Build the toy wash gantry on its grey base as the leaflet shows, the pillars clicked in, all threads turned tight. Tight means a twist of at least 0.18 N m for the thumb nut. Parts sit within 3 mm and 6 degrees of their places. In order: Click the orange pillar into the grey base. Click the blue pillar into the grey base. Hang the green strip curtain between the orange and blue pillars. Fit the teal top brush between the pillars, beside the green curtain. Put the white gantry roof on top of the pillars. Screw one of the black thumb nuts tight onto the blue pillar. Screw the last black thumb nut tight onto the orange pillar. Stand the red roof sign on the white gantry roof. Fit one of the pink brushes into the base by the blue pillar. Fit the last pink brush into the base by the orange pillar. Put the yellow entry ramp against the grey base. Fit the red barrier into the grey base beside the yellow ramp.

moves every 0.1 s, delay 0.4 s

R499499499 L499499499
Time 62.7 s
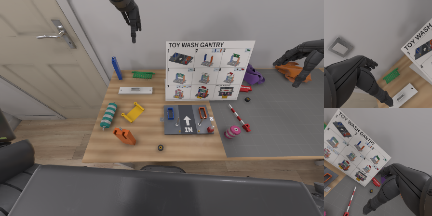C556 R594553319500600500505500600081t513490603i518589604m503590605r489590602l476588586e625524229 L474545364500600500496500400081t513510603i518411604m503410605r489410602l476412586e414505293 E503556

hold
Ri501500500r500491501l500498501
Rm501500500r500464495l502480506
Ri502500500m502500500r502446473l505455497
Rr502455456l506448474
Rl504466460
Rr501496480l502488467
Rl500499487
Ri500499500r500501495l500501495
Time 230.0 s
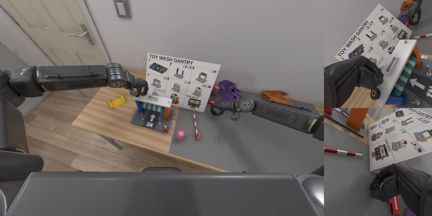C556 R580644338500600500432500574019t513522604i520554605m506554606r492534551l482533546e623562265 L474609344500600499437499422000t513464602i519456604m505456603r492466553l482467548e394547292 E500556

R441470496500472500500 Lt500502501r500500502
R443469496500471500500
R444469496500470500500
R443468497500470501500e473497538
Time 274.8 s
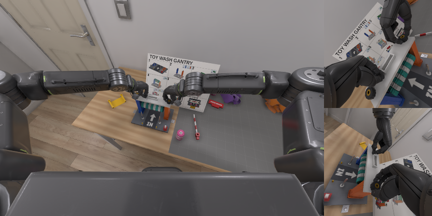C556 R508613337500600500430500571017t510525604i520554605m504555605r492536547l482535543e596553302 L474613345500600501438501422000t512461603i520461604m505458604r492464547l482465543e395550294 E500556

R500501503499522499500
R500500503499522499500
R500501503499522499500t511531486e485499509
R500501502500520500500e484493509
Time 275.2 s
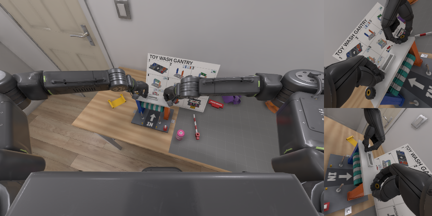C556 R508613336499600500450500587017t508524604i520554605m504555605r492536547l482535543e594555303 L474613345500600501438501422000t512461603i520461604m505458604r492464547l482465543e395550294 E500556

R501501502500515500500
hold
hold
R500501502499501499500t513531486m500485493
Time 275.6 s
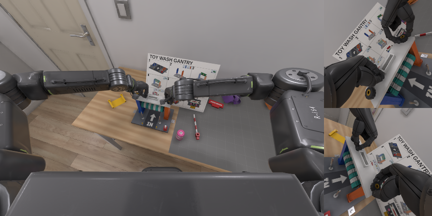C556 R508613337499600500474500596017t508524604i520553605m504555605r492536547l482535543e590556305 L475613345500600501438501422000t512461603i520461604m505458604r492464547l482465543e395550294 E500556

hold
hold
hold
R500500502
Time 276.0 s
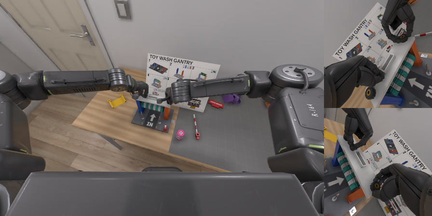C556 R508613337499600500483500599017t508524604i521554605m504554605r492536547l482535543e587554307 L475613345500600501438501422000t512461603i520461604m505458604r492464547l482465543e395550294 E500556

Rt510525491i497488496m500490496
Rt504509498i499496499m500496499e498495501
Rt500499500i500501500m500501500
R499501502t500499500i500501500
R499501502t500498500i500501500m500502500
Rt500498500i500502500m500502500
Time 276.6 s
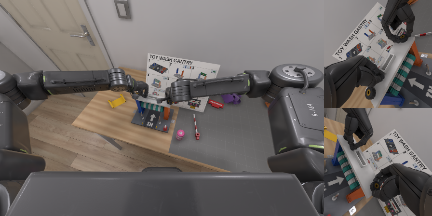C556 R508613337500600500483500599017t509524604i520554605m504554605r492536547l482535543e587554307 L474613345500600501438501422000t512461603i520461604m505458604r492464547l482465543e395550294 E500556

Rt501494500i500506500m500506500r500499501l500499501
Rt503494500i500506500m501506500r500498503
Rt503496500i499503500m501504500r500499505l500498504
Rt503499500r500499504l500499503
Rl501499505
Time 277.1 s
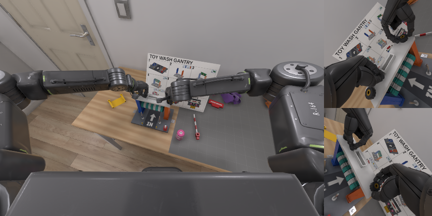C556 R508612337500600500483500599025t508520604i521558605m504558605r492536547l482535543e586552307 L474613345500600501438501422000t512461603i520461604m505458604r492464547l482465543e395550294 E500556

Rr500500502
Rr500500502l501500503
hold
R499501502500499500500r500500502l500500501
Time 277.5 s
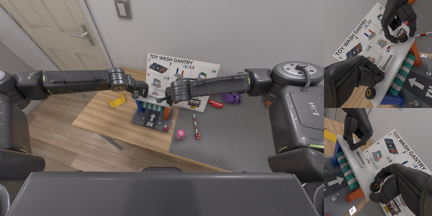C556 R508612337500600500483500599033t512516604i520561605m505562605r492534552l482533547e586552307 L474613345500600501438501422000t512461603i520461604m505458604r492464547l482465543e395550294 E500556

R499501502500494500500e505496498
R499501502500487500500
R500501502500480500500
R500501502500474500500
R500501502499467500500
